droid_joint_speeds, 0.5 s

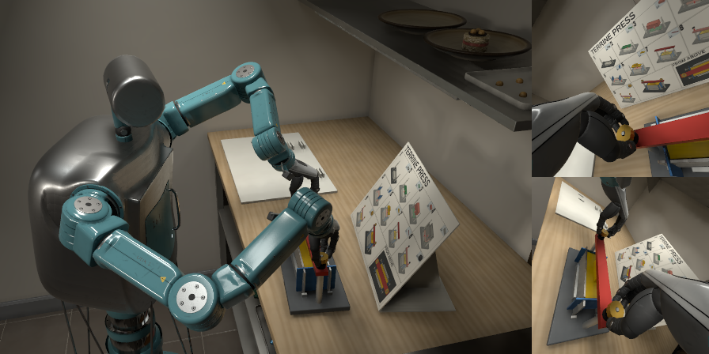R joints 80 30 -51 85 81 -82 -17, 564 -111 161, 0 -1 -100, 44 90 -1, 25, tips 14 27 124, 24 67 125, 6 66 125. L joints 124 23 -111 108 78 -92 121, 508 135 160, 0 1 -100, -77 -64 -1, 24, tips 16 -25 124, 24 -64 126, 6 -64 125. Torso joints 289. Base. Camera 545 -1025 893, -11 86 -50, 99 12 0

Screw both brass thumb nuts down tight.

[0.06, -0.13, -0.25, 0.51, -1.15, -0.59, 2.36, 0.90, 0.000, 0.000, 0.000, 0.000, 0.000, 0.000, 0.000, 0.000, 0.000, -0.03, 0.66, 0.00, 0.22, -0.06, 1.19, -2.12, 0.91, 0.000, 0.000, 0.000, 0.000, 0.000, 0.000, 0.000, 0.000, 0.000, 0.000, 0.000, 0.000, 0.000]
